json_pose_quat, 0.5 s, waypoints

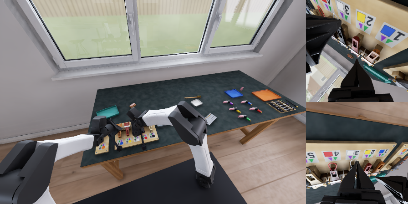R 407 -17 45, 36 27 -89, -1 96 29, 2. L 473 62 74, 67 -44 -60, -8 76 -64, 0. Camera 32 -25 710, 69 -22 -69, -30 -95 0
{"right": {"position": [0.407, -0.017, 0.045], "rotation": [0.185, 0.021, 0.972, 0.145], "gripper": 0.002}, "left": {"position": [0.473, 0.062, 0.074], "rotation": [0.325, -0.158, 0.881, -0.305], "gripper": 0.000}}

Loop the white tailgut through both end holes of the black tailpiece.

{"right": {"position": [0.406, -0.024, 0.044], "rotation": [0.177, 0.021, 0.973, 0.146], "gripper": 0.001}, "left": {"rotation": [0.324, -0.158, 0.881, -0.305]}}
